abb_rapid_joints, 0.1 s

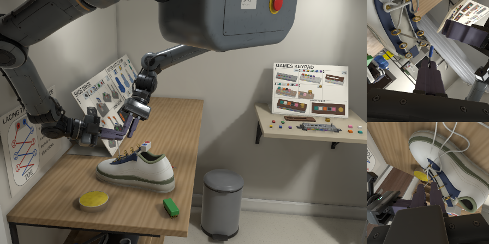R joints 52 22 -84 67 -57 13 146, 428 -3 153, -26 62 -74, -43 -76 -49, 13. L joints 61 31 -122 68 -4 61 -19, 375 66 178, -40 -87 -28, 44 -45 78, 2. Torso joints 645. Base. Camera -542 642 648, 68 -64 -36, -68 -73 3
T_ROB_R: MoveAbsJ [52.3,22.0,-83.6,66.7,-56.8,13.2,146.2], vmax, fine, tool0;
T_ROB_R: g_MoveTo 12.6;
T_ROB_L: MoveAbsJ [61.0,31.0,-121.7,68.4,-3.9,60.8,-18.9], vmax, fine, tool0;
T_ROB_L: g_MoveTo 2.2;
Set_torso [644.6];
Set_base [0.0,0.0,0.0];

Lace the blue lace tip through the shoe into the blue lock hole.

T_ROB_R: MoveAbsJ [50.8,23.3,-81.9,65.4,-56.2,17.6,145.2], vmax, fine, tool0;
T_ROB_L: MoveAbsJ [61.7,25.9,-122.8,64.7,-6.3,59.8,-17.5], vmax, fine, tool0;
T_ROB_L: g_MoveTo 1.3;
Set_base [0.0,-0.2,0.0];
